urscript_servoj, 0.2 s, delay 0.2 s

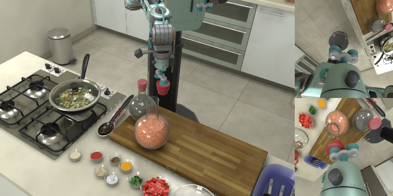R joints 122 1 1 44 5 -78 74, 722 -261 332, 0 1 -100, -98 -17 0, 0. L joints 158 -10 42 76 39 -78 4, 487 -19 493, 0 0 -100, 0 -100 0, 40. Torso joints 804. Camera 1607 -517 999, -75 17 -64, 21 98 1
servoj([2.1297, 0.0209, 0.0189, 0.7667, 0.0958, -1.3613, 1.2953]) # right
rq_move(255) # right
servoj([2.7525, -0.1820, 0.7347, 1.3264, 0.6769, -1.3606, 0.0775]) # left
rq_move(0) # left
set_torso([0.804])

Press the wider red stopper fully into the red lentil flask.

servoj([2.0114, 0.0664, -0.0356, 0.5243, 0.0660, -1.5087, 1.2564]) # right
servoj([2.7554, -0.1766, 0.7367, 1.3334, 0.6777, -1.3580, 0.0773]) # left
